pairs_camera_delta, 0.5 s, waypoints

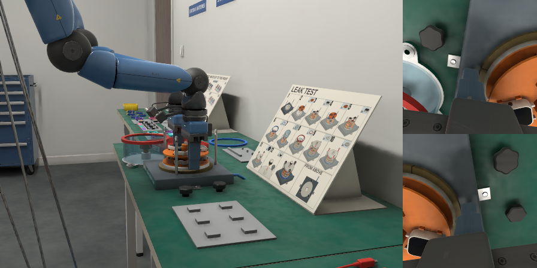R -20 83 1126, -1 98 17, 28 17 -95, 0. L -72 57 1304, -1 98 18, 28 18 -94, 0. Base. Camera 342, 1 -98 -18

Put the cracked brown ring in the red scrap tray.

R: position x=+0 y=+14 z=+3 rotation rx=+0.1 ry=+0.1 rz=-0.4 | L: position x=-1 y=+11 z=+2 rotation rx=-0.1 ry=+0.0 rz=-0.2 | base forward=+0 left=+0 turn_left=+0.0
